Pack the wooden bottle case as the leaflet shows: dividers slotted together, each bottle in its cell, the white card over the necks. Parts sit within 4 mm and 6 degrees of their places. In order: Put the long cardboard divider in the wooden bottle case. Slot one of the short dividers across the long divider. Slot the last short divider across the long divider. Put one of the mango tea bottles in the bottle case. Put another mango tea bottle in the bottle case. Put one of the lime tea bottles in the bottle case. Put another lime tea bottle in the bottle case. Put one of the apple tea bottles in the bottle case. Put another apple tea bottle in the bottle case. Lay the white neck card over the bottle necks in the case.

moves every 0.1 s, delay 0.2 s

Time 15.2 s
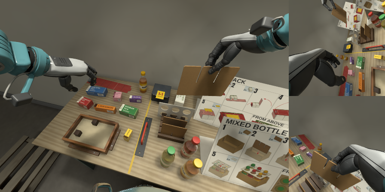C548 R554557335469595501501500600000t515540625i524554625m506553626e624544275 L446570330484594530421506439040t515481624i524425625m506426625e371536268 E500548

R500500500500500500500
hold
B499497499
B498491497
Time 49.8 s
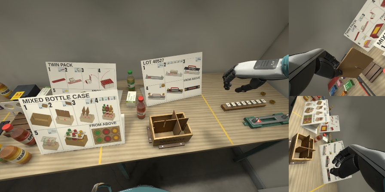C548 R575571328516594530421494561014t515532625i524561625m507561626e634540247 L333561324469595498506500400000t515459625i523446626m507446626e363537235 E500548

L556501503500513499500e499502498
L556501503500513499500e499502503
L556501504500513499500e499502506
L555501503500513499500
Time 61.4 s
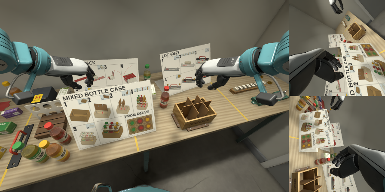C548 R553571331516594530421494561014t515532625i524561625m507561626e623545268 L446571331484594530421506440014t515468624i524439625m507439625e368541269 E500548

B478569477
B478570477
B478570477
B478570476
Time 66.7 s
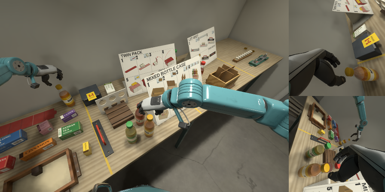C548 R506610329500595531401495516041t515519625i524575625m506575625e599569293 L373610382470593522456506410041t515481624i524425625m507425625e381556281 E500548

R499523500 L500522500
R500514500 L500514500
L500505500
hold
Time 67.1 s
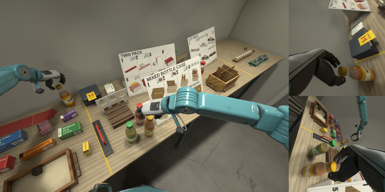C548 R505619329500595531401495516041t515519625i524575625m506575625e598573291 L373619382470593521456506410041t515481624i524425625m507425625e383559282 E500548

hold
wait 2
L501500499
hold
hold
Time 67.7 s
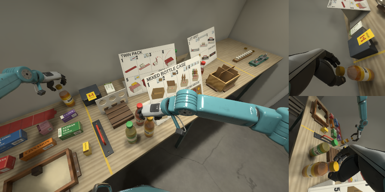C548 R505620329500595531401495516041t515519625i524575625m506575625e598574291 L373620382470593521456506410041t515481624i524425625m507425625e383560282 E500548

hold
Rt500508500i500495500m500496501 Lt500494500i500505500m500505500
hold
Rt500507500i500495500m500495500 Lt500494500i500505500m500505500
Rt500506500i500495500m500494500 Lt500495500i500505500m500505500
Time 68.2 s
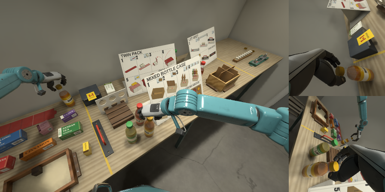C548 R506620329500595531401495516038t515521625i524574625m506574625e598574291 L373620382470593521456506410039t515480625i524426625m507426625e383560282 E500548

Rt500500499i500495500m500494500 Lt500501500i500505500m500505500
Ri500497500m500494500 Li500505500m500505500
Ri500500499m500494499 Li500506500m500505500
Ri500501500m500494500 Li500506500m500505500
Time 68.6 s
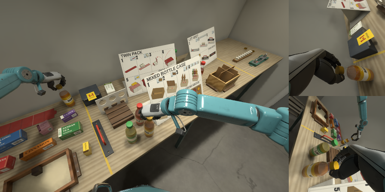C548 R506620329500595531401495516026t515527625i524568626m506567626e598574291 L373620382470593521456506410027t515475625i524433626m507433625e383560282 E500548

Rt500505499i500497499m500499499 Li500500499m500502500
Rt501511498i499494499m500497498 Lt501492499i499502499m500501499
Rt501517496i499492498m500495497 Lt502485497i499504498m499503498
Rm500494497 Lt502483496i499507498m499506497
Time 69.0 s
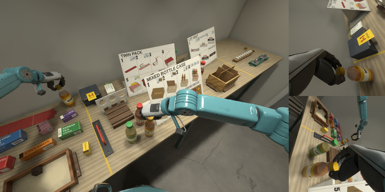C548 R505620329500595531401495516026t515524624i524566625m506563626e598574291 L373620382470593522456506410026t514478625i524438626m507437625e383560282 E500548

R500491499t501510498i499495499m500496498 L500492500i499508498
R500476499 L500476500i499509498m500507498
R501462499t501510498 L501460498t500486497
R503454495t501512497i499494498m499494498 L503452494e486476490
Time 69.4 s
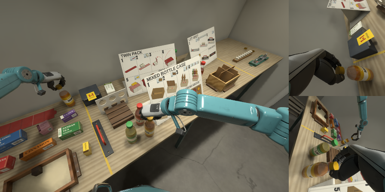C548 R506620329500595530401495516023t515526624i524565625m507564625e598574291 L373620382470593521456506410023t515475624i524436625m506437625e382560282 E500548

R507452490500501500500t501513497i499493498 L506450488
R511450487t501514496e512473503 L510450483500501499500
R519454488500504500500e517472498 L519457477500503499500
R530459494500508500500 L529465473500505500500
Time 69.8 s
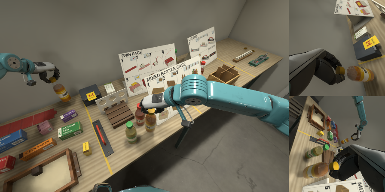C548 R507602327500595531402495517023t515526624i524565625m506563625e600566294 L374602379470593522456506410023t515475625i524437626m506437625e377551277 E500548

R539466500499512500500 L538475471499506500500
R544471505499514500500 L543480471499508500500
R546474508500515500500 L545484471500509500500
R547475510500515499500 L545485471500509499500
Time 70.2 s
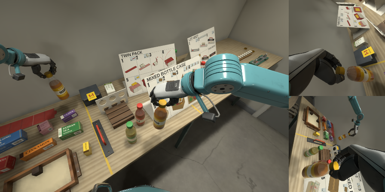C548 R521584325504595530405494529022t515527624i524565625m506563625e612554288 L387587368471593523450506414023t515475625i524437626m506437625e370545266 E500548

R546475509500515499500 L545485471499509499500
R546475509500515500500 L545485471499509500500
R542478508500514500500 L545486471500509500500
R534482507500511499500 L545485471500508499500
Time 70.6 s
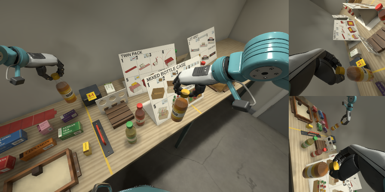C548 R540574328510595529413495549022t515527624i524565625m506563625e623547277 L406581356475593527439506421023t515475625i524437626m506437625e368544262 E500548

R522488504500507499500 L544485471499508499500
R510494502t500513497i499492498 L544485471499509500500
R502498501500501500500 L544485472500509500500e503494509
R499499500 L545485472500509500500
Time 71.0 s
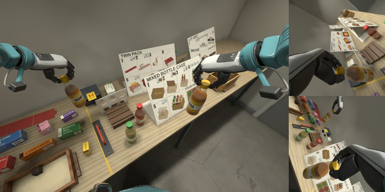C548 R553568331514595527421495561022t515527624i524565625m506563625e626544271 L424575344478593530430506428023t515475625i524437626m506437625e368543262 E500548

L540487474499508500500
L532489478499506499500
L521493486500504499500
L510496493
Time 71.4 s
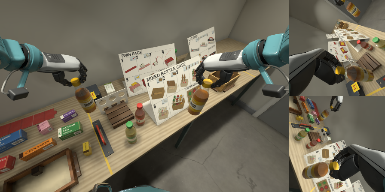C548 R553568331514595527421495561023t515527624i524565625m506563625e626544272 L440570334481593532423506436023t515475625i524437626m506437625e370541267 E500548

hold
hold
hold
B498497500
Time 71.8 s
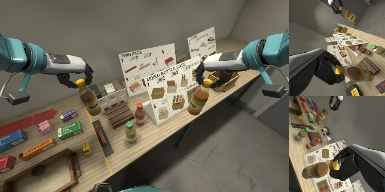C548 R553568331514595527421495561023t515527624i524565625m506563625e626544272 L445568330483593533421507439023t515475625i524437626m506437625e371540269 E500548

B491490501
B480479503
B471469504
B464462504
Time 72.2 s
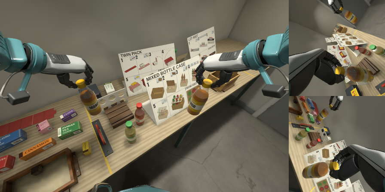C548 R553568331514595526421495561023t515527624i524565625m506563625e627544271 L446568330483593532421507439023t515475625i524437626m506437625e372540268 E500548

B460458505
B460456505
B462459505
B467464504
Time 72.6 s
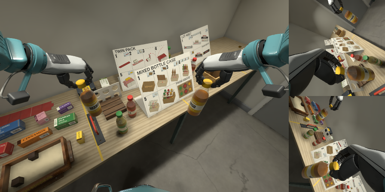C548 R553568331514595527421495561023t515527624i524565625m506563625e626544272 L445568330483593532421507439023t515475625i524437626m506437625e371540269 E500548

B474472503
B483482502
hold
B500497501
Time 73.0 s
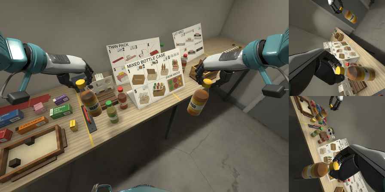C548 R552568331514595527421495561022t514527624i524565625m506563625e625544272 L445568331483593533421507439023t515475625i524437626m506437626e371540270 E500548

B503494503
B503487505
B503481507
B503476509
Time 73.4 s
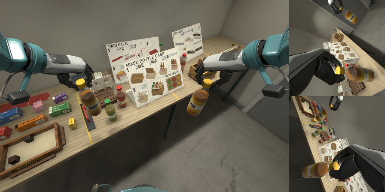C548 R553568331514595527421495561022t514527624i524565625m506563625e627544271 L446568330483593532421507439023t515475625i524437626m506437626e372540269 E500548

B504471510
B506466512
B507461514
B507457516
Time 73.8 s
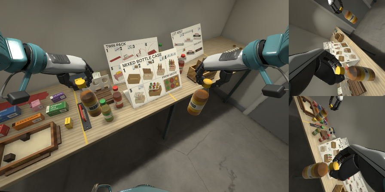C548 R553567331514595527421495561022t514527624i524565625m506563625e628544273 L446568330483593533421507439023t515475625i524437626m506437626e374540269 E500548

B508452517
B509448519
B510445520
B511442521
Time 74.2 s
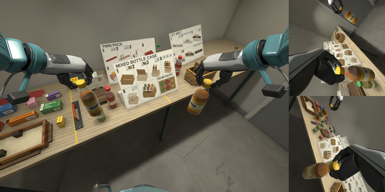C548 R553568331514595527421495561022t514527624i524565625m506563625e626544272 L445568330483593533421507439023t515475625i524437626m506437626e371540269 E500548

B511439523
B512436524
B512433524
B513431525
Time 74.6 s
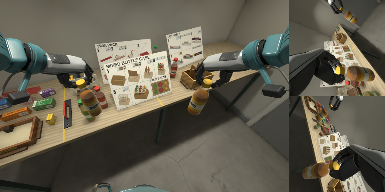C548 R553568331514595527421495561022t514527624i524565625m506563625e626544272 L445568330483593533421507439023t515475625i524437626m506437626e371540269 E500548

B513430526
B513429526
B513428526
L500499500 B514427527
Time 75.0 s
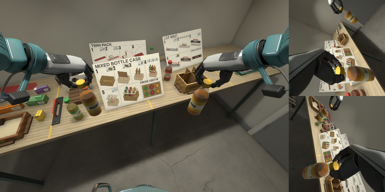C548 R552568331514595527421495561022t514527624i524565625m506563625e626544272 L445568330483593533421507439023t515475625i524437626m506437626e371540269 E500548

B514427527
B513428527
B513429526
B513430526
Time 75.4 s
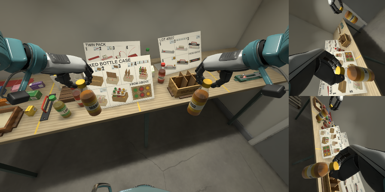C548 R552568331514595527421495561022t514527624i524565625m506563625e626544272 L445568331483593533421507439023t515475625i524437626m506437626e371540269 E500548

B513431525
B512433524
Rt502514497i498492498m501495499 B512435524
B511438523
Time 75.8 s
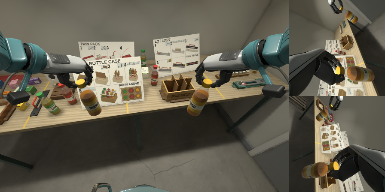C548 R552568331514595527421495561022t514527624i524565625m506563625e629544273 L445568331483593533421507439023t515475625i524437626m506437626e374540268 E500548

B511441522
B510444520
B509448519
B508452517
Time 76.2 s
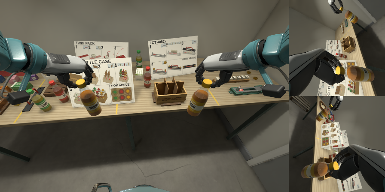C548 R552568331514595527421495561023t515527624i524565625m507564626e626544272 L445568331483593533421507439023t515475625i524437626m506437626e371540269 E500548

B508457516
B507461514
B506465513
B505470511
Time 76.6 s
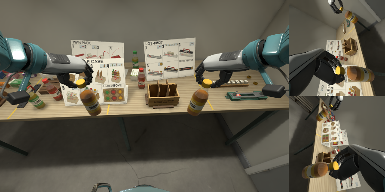C548 R552568331514595527421495561023t515527624i524565625m507564626e625544272 L445568331483593533421507439023t515475625i524437626m506437626e371540269 E500548

B504476509
B503481507
B502486505
B501491503
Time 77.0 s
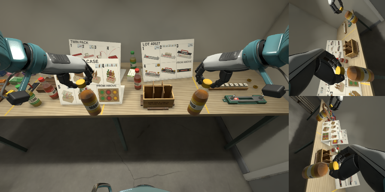C548 R552568331514595527421495561023t515527624i524565625m507564626e625544272 L445568331483593533421507439023t515475625i524437626m506437626e371540269 E500548

B502496501
B508498501
B521495502
B535491504
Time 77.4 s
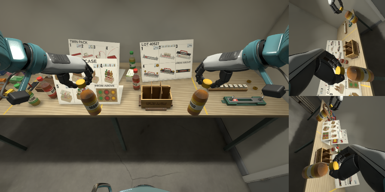C548 R552568331514595527421495561023t515527624i524565625m507564626e625544272 L445568331483593533421507439023t515475625i524437626m506437626e371540269 E500548

B547488504
Rt500513496i499491497m499494497 B554486505
B557485505
B555486505
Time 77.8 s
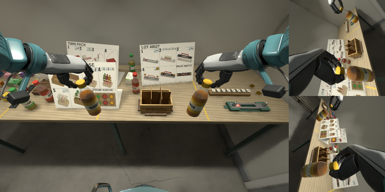C548 R553568331514595527421495561023t515527624i524565625m507564626e626544272 L445568331483593533421507439023t515475625i524437626m506437626e371540269 E500548

B548488505
B537491504
Lt502485496i498509497m500507496 B524494502
Rm500496499 B510498501
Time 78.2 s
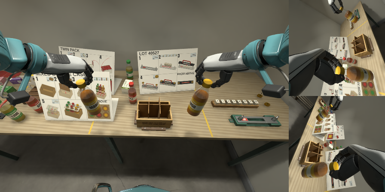C548 R552568331514595526421495561022t514526624i524564625m506563625e626544271 L445568330483593532421507439023t515475625i524437626m506437626e371540268 E500548

hold
hold
hold
hold
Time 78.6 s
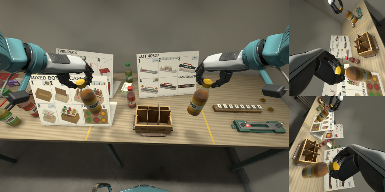C548 R552568331514595526421495561023t514526624i524564625m506563626e626544271 L445568331483593532421507439023t515475625i524438625m507438624e371540269 E500548

hold
hold
hold
R508499498 L518499503
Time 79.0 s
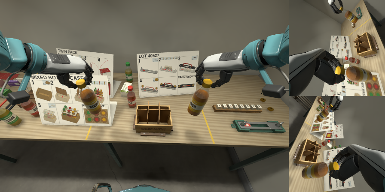C548 R552568331514595527421495561023t514526624i524564625m506563626e626544271 L445568331483593532421507439023t515475624i524438625m507438624e371540269 E500548

R516499497 L536500509
R520499497 L550499512
R516500498 L554499513
R508499498 L555499512
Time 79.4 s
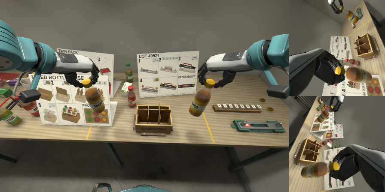C548 R557568330514595527421495561023t514526624i524564625m506563626e629544266 L455568333483593532421507439023t515476624i524438625m507438624e379541282 E500548

L555500512500499500500t500485496i498508497m499505498e548496542
L556499513e551494537
Rt503514497m500495498 L556499513e552495531
R501499500 L556500512501500500500e553497526
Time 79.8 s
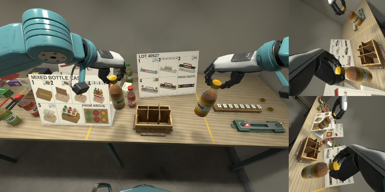C548 R560568329514595527421495561023t514526624i524564625m506563626e629543264 L475568338483593532421506439023t515476624i524438625m507438624e394540296 E500548

L555500512e554498521
L555500513e552497516
L555499513e552495511
L556499513e553496507
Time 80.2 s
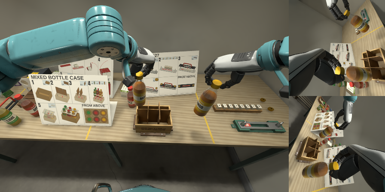C548 R560567330514595527421495561023t515526624i524565625m506563626e629543264 L498568343482593532422506438023t515475624i523437625m506438625e416539307 E500548

L554501512e554498504
L544510510e543504501
L531521508e529510499
L515527505e514514499
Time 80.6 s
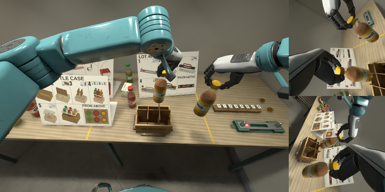C548 R560568330514595527421495561023t515526624i524565625m506563626e629543264 L521569349482593532422506438023t514475624i523437625m506437625e439537311 E500548

L504527501e504515500
L499518499e498511500
Rt500514496 L499506500500499499500e499504500
Le500499500
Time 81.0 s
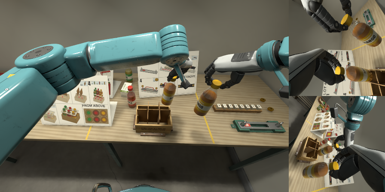C548 R560567330514595527421495561023t515526624i524565625m506563626e629543264 L529579351482593532422506438023t514475624i523437625m506437625e447542311 E500548

L500499499500500500500
hold
hold
hold
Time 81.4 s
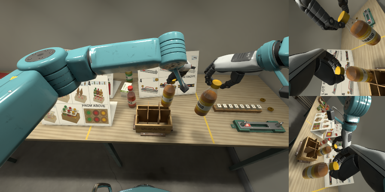C548 R560568330514595527421495561022t514526624i524565625m506563626e629543264 L529581351482593532422507437023t514475624i523437625m506437625e446543311 E500548

R499499499
hold
hold
hold
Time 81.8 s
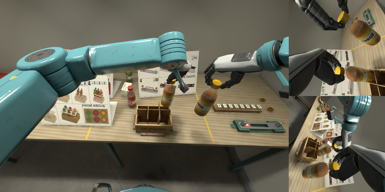C548 R560568329514595527421495561022t514526624i524565625m506563626e629543264 L529581351482593532422507438023t514475624i523437625m506437625e446543311 E500548

L497502505498500499500
L496507511496500499500t500485497i499508498
L497511509496500499500
L499514503
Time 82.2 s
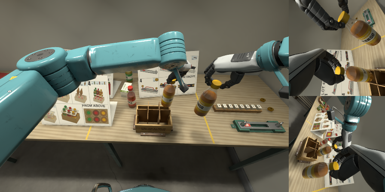C548 R560568329514595527421495561022t514526624i524565625m506563626e629543264 L529581351483593531422506438023t514475624i523437625m506437625e446543311 E500548

L500518499
R500499499t502514497 L500521499
L500524499
L499527499
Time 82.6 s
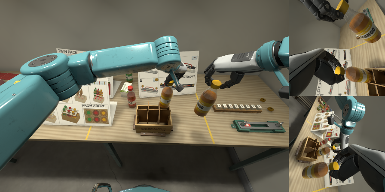C548 R560568329514595527421495561022t514526624i524565625m506563626e629543264 L528587353483595528422505438023t514475625i524437626m506437625e445547310 E500548

L500528498
L500528499
L501529499e502513497
L500530499e502513497
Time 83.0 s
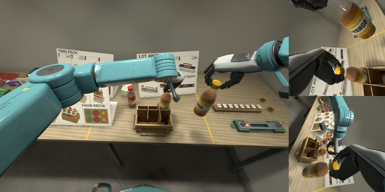C548 R560568329514595527421495561022t515526624i524565625m506563626e629543264 L528600353483595528422505438023t514475625i524437626m506437625e445555309 E500548

L500529500e501515496
L500527499e502514496
L500521499
L500515500
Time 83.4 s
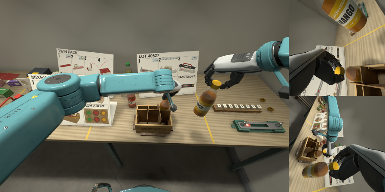C548 R560568329514595527421495561022t515526624i524565625m506563626e629543264 L528611353483595528422505438023t514475625i524437626m506437625e446560308 E500548

L500508500
L500502500
hold
hold
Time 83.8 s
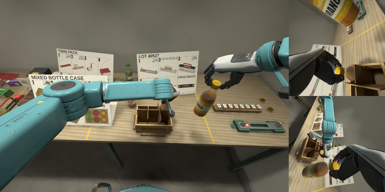C548 R560568329514595527421495561022t515526624i524565625m506563626e629543264 L528618353484595528422505438023t513475625i524437626m506437625e447563307 E500548

L500501500t501492498i499504499m500503499
Lt501500500i500500501m500501500
L500500500t500501500i500499500m500499500
Lt500501500i500498500m500498500
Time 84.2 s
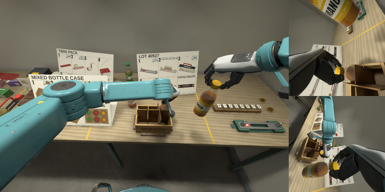C548 R560568329514595527421495561022t515526624i524565625m506563626e629543264 L528618353484595528422505438023t513475625i524437626m506437625e447563307 E500548

Lt500501500i500498500m500497500
Lt500502500i500497500m500497500
Lt501507499i500490499m500491500
Lt502507499
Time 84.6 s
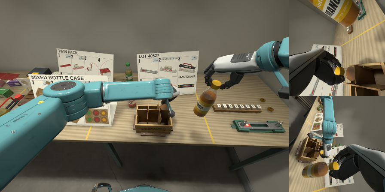C548 R560568329514595527421495561022t515526624i524565625m506563626e629543264 L528618353484595528422505438028t513478625i524435626m506434625e447563307 E500548

Lt502504500m500494500
Lt501499500
L500493500
L500481500
